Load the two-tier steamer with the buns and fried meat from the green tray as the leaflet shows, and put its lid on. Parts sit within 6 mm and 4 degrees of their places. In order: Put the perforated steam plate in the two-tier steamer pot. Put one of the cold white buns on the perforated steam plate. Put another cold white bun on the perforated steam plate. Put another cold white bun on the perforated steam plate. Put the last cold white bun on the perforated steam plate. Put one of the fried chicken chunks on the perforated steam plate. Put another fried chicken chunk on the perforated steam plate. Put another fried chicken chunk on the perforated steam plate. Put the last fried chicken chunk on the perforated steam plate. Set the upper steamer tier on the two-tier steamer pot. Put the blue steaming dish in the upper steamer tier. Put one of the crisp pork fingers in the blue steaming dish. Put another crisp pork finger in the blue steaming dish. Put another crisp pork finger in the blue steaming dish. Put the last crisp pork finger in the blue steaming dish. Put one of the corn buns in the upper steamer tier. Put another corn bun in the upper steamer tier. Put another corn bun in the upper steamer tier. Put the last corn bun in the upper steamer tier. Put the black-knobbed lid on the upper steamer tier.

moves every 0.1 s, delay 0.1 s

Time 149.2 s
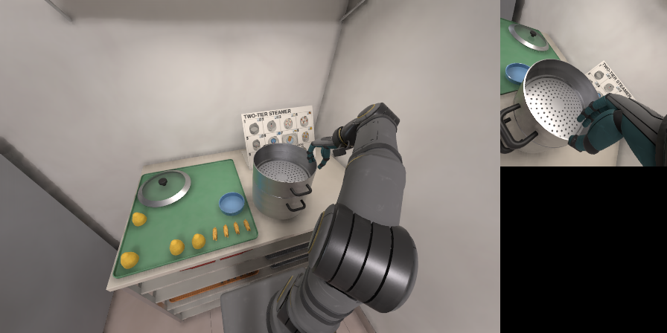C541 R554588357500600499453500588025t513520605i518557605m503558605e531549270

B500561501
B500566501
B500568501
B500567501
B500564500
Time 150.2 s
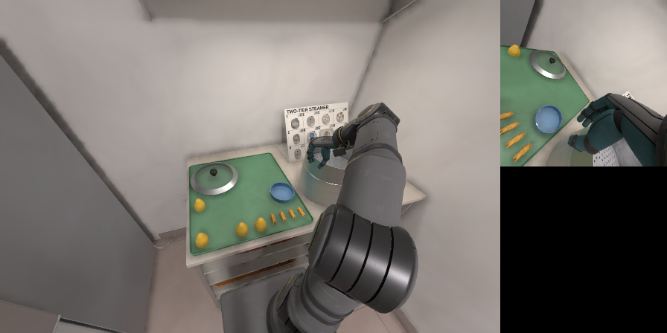C540 R553590358500600499453501588025t513520605i518557605m503558605e528551270

hold
hold
hold
hold
Rt500499500i500503500
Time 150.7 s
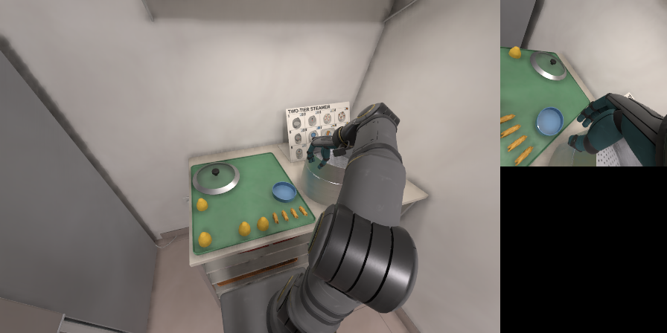C540 R555590358500600499453500588025t513520605i518557605m503558605e530551271

Rt500489501i500515500m500508500
Rt500470499i500530497m500522500
Rt499460492i500543489m500537494
Rt500461484i500538485m500541488
Rt499474486i500525487
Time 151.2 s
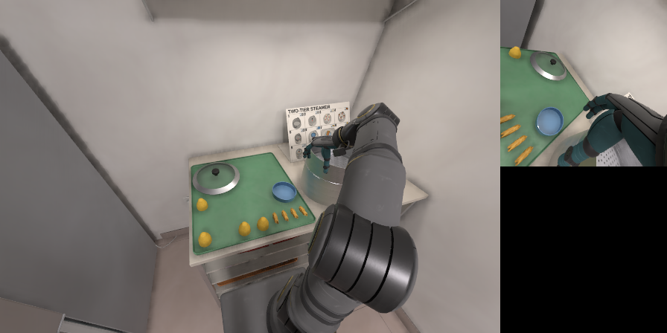C540 R555590359500600499453500588081t512489603i518593600m503586603e530551271

Rt501486490m500516491
Rm500508494
Rt501497496i500501499
R500502502500501500500
R498507504500504500500t500500499
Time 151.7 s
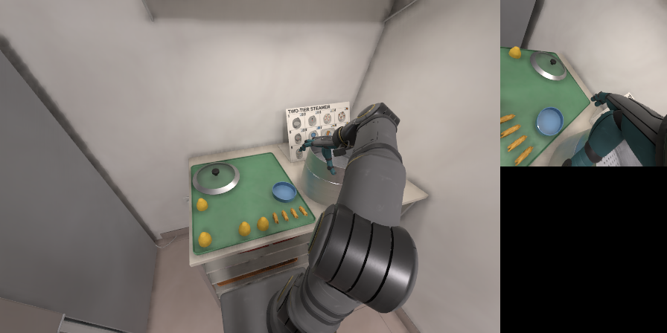C540 R555590359500600499453500588081t513469589i518610590m503610591e530551271

R495513507500509500500
R492520511500513500500
R490526514500517500500
R489530517500519500500
R488532518500521500500
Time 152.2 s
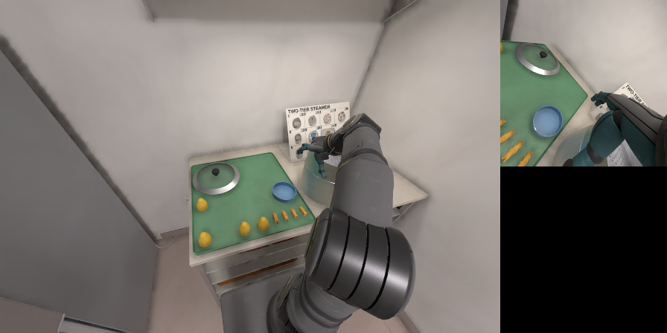C540 R552598363500600499469501595081t513469589i518610590m503610590e528551270

R488533518501522500500
R487533518501522499500
R488533518500522499500
R487533518500522499500
R488534518500522500500
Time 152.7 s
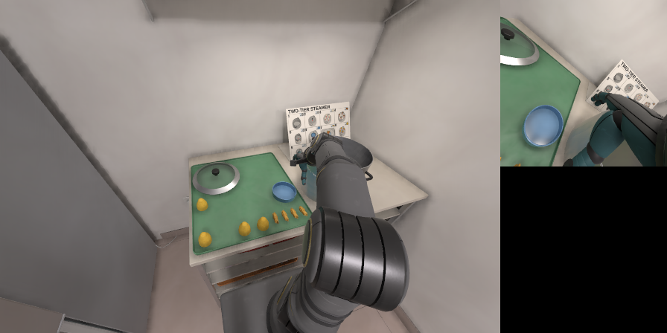C541 R549611369500600499502501600081t513469589i518610590m503610590e529549269

R487533518501521500500
R488532518501520500500
R489529516501518500500
R491527514501516500500
R493523510501512500500
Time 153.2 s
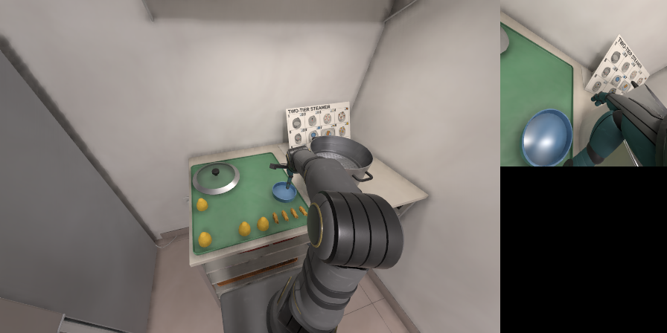C541 R541627378500600499533501595081t513469589i518610590m503610590e531552278

R496520506
R498514503500503500500
R500508501
hold
hold
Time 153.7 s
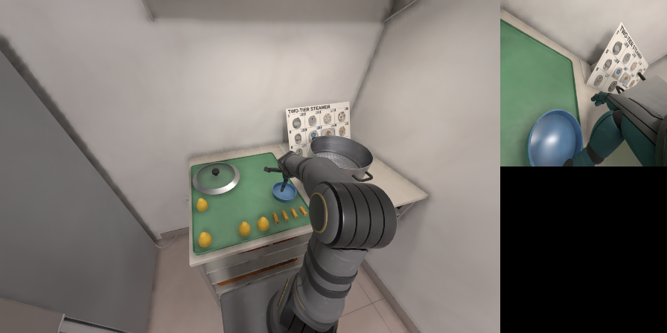C541 R539634380500600500541500591081t513469589i518610590m503610590e534553284

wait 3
R501500500
hold
hold
R501507500
R500515500500500499500
R500524500
R499528500
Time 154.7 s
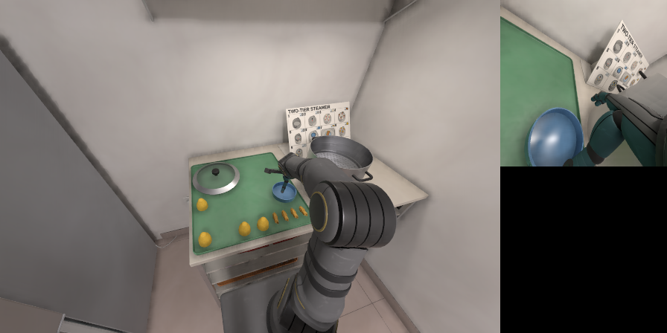C541 R542635378500600500541500591081t513469589i518610590m503610590e537551284

R499529500
R499527500
R499521500
R500515500
R500508500
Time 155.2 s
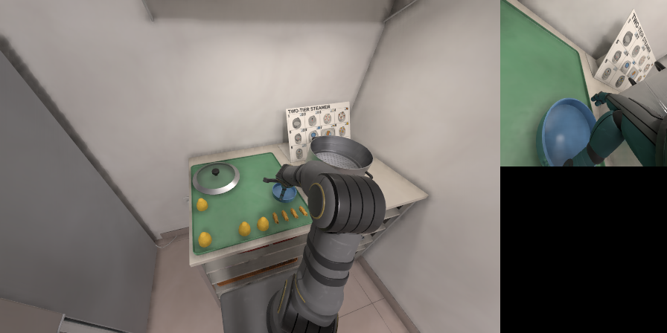C541 R540649379500600500541500591081t513469589i518610590m503610590e536556292

hold
hold
Rt500503503i500496503m500498503
Rt500508507i500491507m500492507
Rt500512509i500487509m500489509
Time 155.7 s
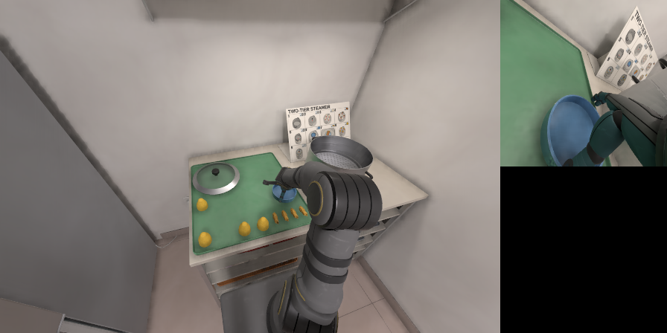C541 R539650379501600500541500591081t513469589i518610590m503610591e536556292

Ri500487509m500487509
Rt500502503i500488508m500488508
Rt500496497i500498500m500501498
Rt500499499i500497500
R500502500t500501499i500499499
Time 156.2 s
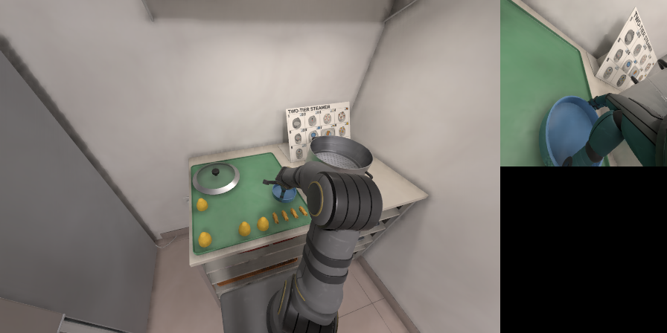C540 R540650380501600500541499591081t513475595i518599599m503597602e536556292

Rt500508505i500493504m500495503
Rt500507504
hold
Rm500498501
R500500500
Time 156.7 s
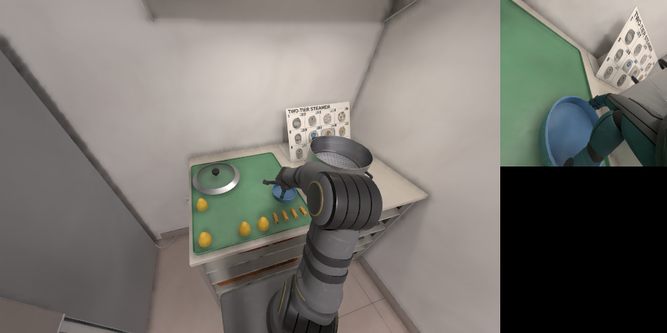C540 R540650380501600500541500591081t513476596i518598600m503597601e536556292

R500491500i499491503m500497500
R501479501
R501462501t499503501i499488504m500495501
R500449501t498504502m501494502
R500439500t498505502i500487505
